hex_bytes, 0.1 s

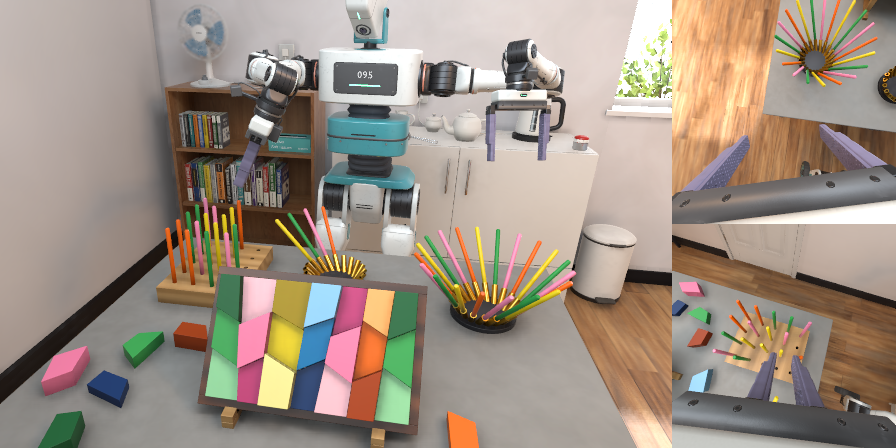R -227 348 1092, -41 91 -1, 0 1 100, 28. L 475 307 1187, 3 97 -26, -99 0 -11, 128. Base. Camera 598, 1 39 92, 100 -1 0

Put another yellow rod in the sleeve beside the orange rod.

81B7EE8C383480A771C88800800800800800800000800800800
